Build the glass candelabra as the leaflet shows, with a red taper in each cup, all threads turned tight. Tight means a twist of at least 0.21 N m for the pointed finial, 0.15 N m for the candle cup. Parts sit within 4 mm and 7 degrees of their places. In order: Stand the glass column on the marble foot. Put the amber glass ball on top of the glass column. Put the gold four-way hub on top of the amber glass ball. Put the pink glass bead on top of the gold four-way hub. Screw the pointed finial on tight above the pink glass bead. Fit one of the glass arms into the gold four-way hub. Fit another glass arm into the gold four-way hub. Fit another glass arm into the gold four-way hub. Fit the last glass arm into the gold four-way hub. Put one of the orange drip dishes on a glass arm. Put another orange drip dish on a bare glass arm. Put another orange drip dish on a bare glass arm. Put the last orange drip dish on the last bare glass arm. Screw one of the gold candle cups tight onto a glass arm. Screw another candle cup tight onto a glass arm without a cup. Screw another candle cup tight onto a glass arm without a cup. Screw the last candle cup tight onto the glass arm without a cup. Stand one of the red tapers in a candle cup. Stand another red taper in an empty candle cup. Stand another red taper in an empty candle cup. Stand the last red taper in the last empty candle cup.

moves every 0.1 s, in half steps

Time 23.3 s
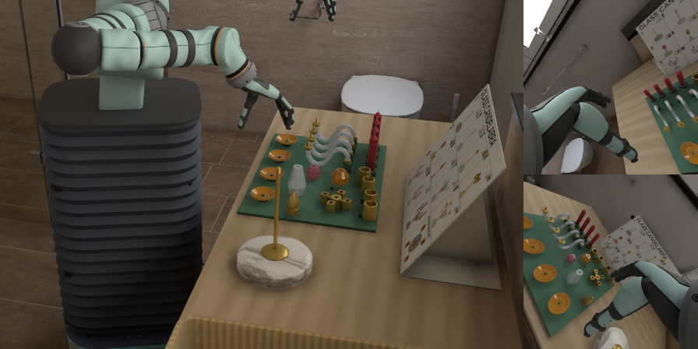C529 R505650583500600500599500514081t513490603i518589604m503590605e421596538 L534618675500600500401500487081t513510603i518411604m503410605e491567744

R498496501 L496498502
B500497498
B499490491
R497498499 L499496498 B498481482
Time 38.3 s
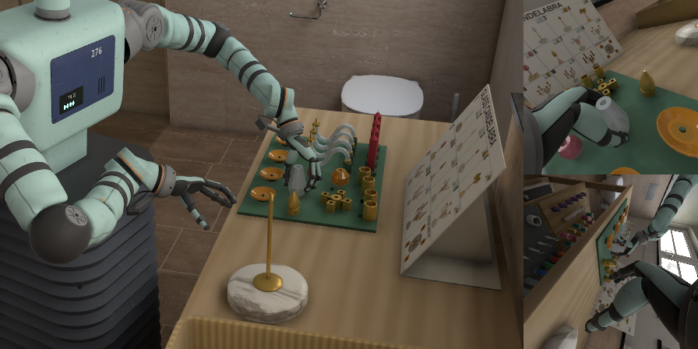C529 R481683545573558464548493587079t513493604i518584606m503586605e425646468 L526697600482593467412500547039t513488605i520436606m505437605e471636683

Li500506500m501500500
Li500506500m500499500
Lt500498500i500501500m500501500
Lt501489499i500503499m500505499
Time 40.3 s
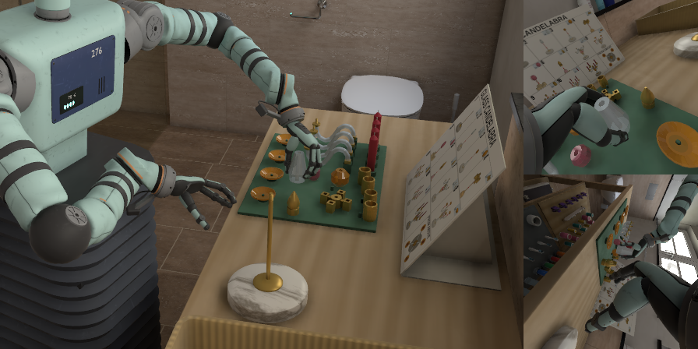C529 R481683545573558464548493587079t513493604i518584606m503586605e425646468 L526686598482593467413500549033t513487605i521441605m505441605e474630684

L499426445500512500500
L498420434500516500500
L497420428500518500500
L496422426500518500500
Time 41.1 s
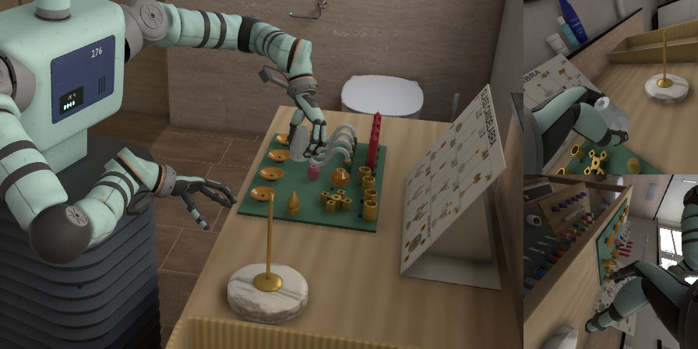C529 R481683545573558464548493587079t513493604i518584606m503586605e425646468 L523656565474593474429500571033t513487605i521441605m505441605e495627663

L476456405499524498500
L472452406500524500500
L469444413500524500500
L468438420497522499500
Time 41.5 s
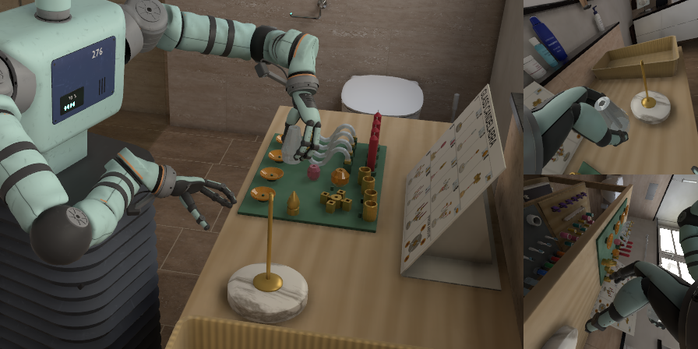C529 R481683545573558464548493587079t513493604i518584606m503586605e425646468 L518647545469593480444499583033t513487605i521441605m505441605e505626643

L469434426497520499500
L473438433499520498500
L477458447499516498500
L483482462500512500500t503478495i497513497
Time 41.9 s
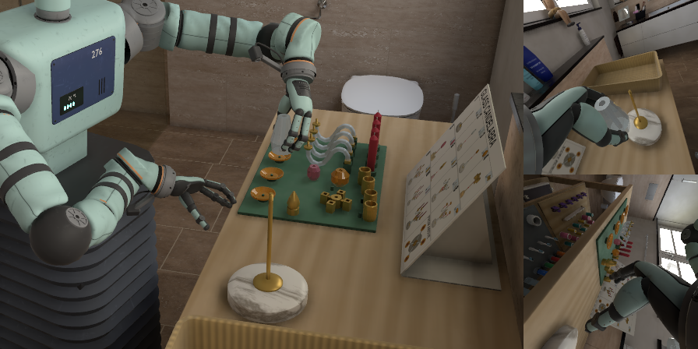C529 R481683544573558464548493587079t513493604i518584606m503586605e425646468 L512635530467593484457500590033t513487605i521441605m505441605e509620628

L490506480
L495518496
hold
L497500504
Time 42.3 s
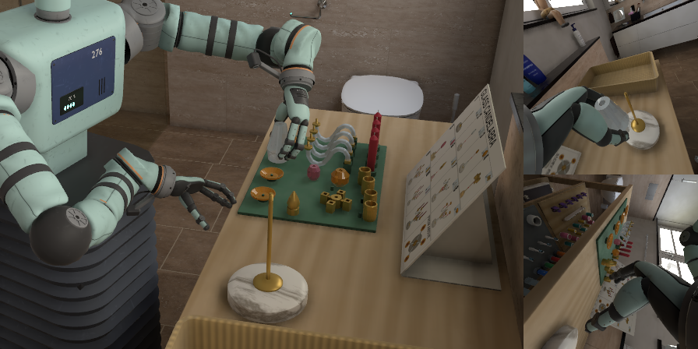C529 R481683544573558464548493587079t513493604i518584606m503586605e425646468 L511638528467593485459500591033t514487605i519441606m505441605e509621625

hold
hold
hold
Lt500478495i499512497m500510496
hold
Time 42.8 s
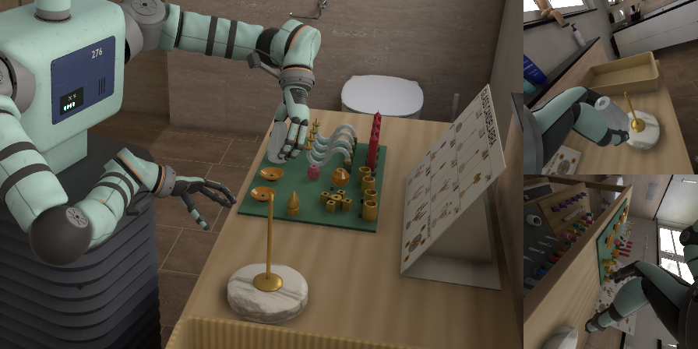C529 R481683544573558464548493587079t513493604i518584606m503586605e425646468 L511638528467593485459500591033t514487605i519441606m505441605e509622625

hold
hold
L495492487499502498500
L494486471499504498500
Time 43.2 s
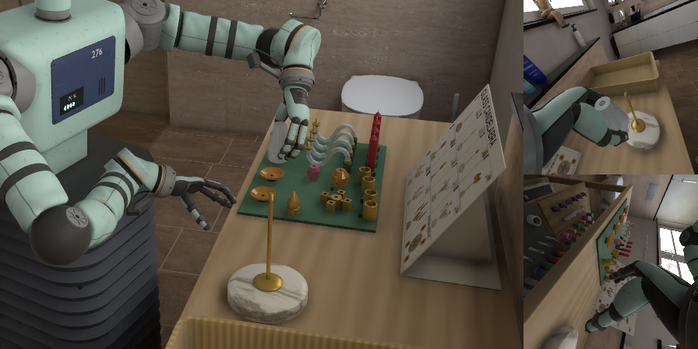C529 R481683545573558464548493587079t513493604i518584606m503586605e425646468 L511637527467593485460500591033t513487605i520441606m505441605e509621624

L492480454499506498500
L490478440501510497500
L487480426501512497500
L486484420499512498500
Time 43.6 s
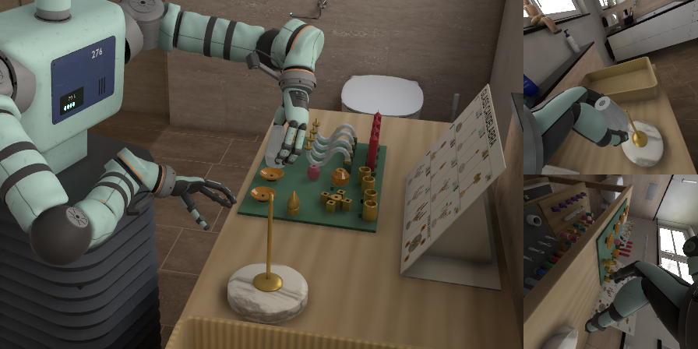C529 R481683544573558464548493587079t513493604i518584606m503586605e425646468 L509634514467594488466500594033t513487605i520441606m505441605e509618610

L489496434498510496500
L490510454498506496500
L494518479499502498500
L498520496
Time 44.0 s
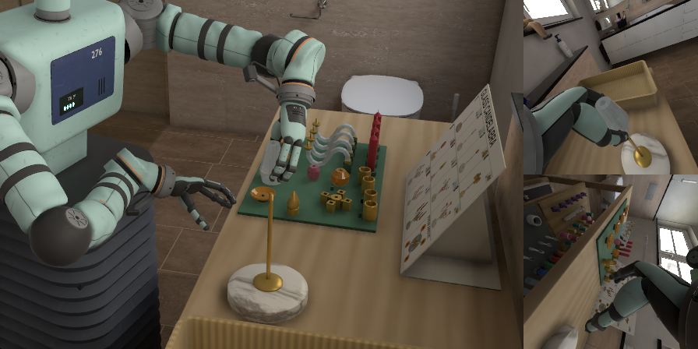C529 R481683544573558464548493587079t513493604i518584606m503586605e425646468 L508636503467594490471500596033t513487605i520441606m505441605e507618600

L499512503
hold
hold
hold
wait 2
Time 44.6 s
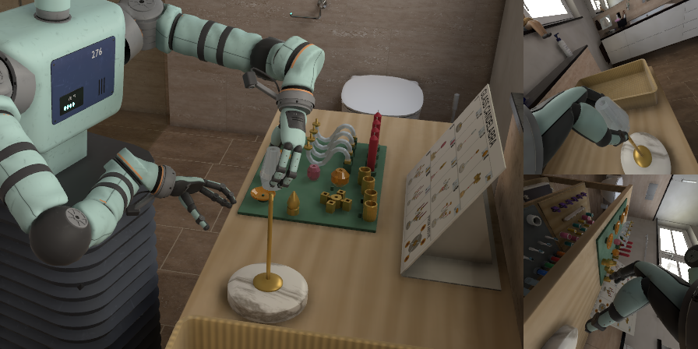C529 R481683544573558464548493587079t513493604i518584606m503586605e425646468 L508638503468594489471501596033t513487605i520441606m505441605e506620600

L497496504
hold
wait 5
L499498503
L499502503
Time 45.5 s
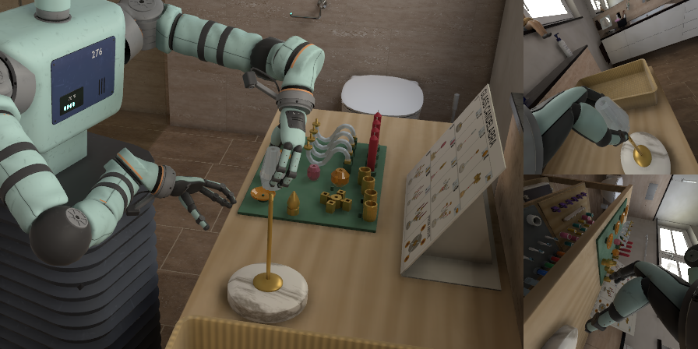C529 R481683544573558464548493587079t513493604i518584606m503586605e425646468 L508638504468594489471501596033t513487605i520441606m505441605e506620600

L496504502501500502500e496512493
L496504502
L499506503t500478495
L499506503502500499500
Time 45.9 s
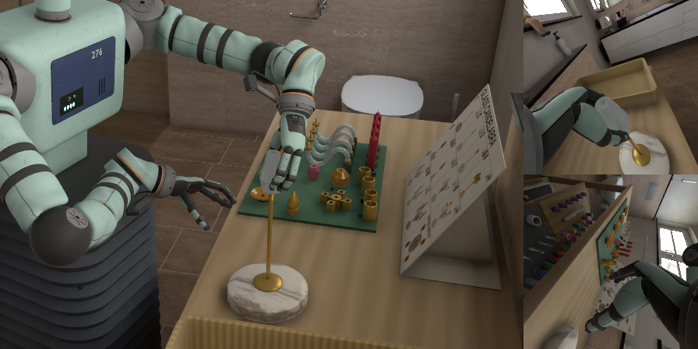C529 R481683544573558464548493587079t513493604i518584606m503586605e425646468 L508640504467594490471500596033t513487605i520441606m505441605e506622600

L498504501
L498502501
L496502502
L496502502
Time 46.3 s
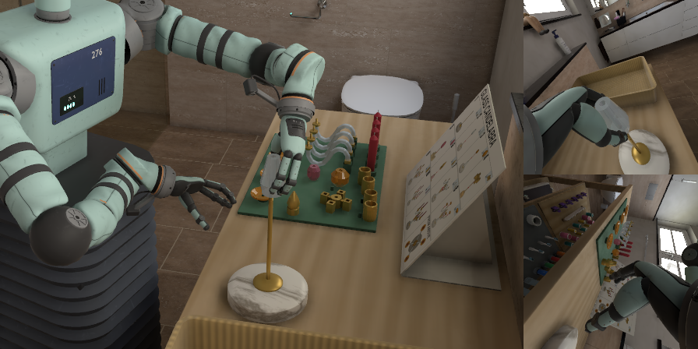C529 R481683544573558464548493587079t513493604i518584606m503586605e425646468 L508642504467594491471499596033t512487604i520441606m505441605e506622600

L498502501
L498504501
L498506501
L498496501
